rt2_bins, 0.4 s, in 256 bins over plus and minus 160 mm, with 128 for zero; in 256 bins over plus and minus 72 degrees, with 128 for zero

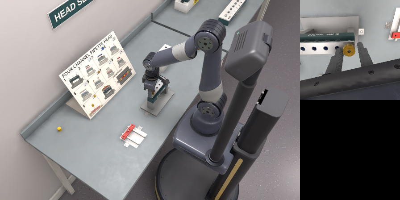R 374 30 147, 0 0 -100, -26 96 0, 34. Base. Camera -111 793 1262, 33 -51 -79, -84 -55 1

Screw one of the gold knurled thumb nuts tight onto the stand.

0 128 128 128 127 128 213 176 128 128 128
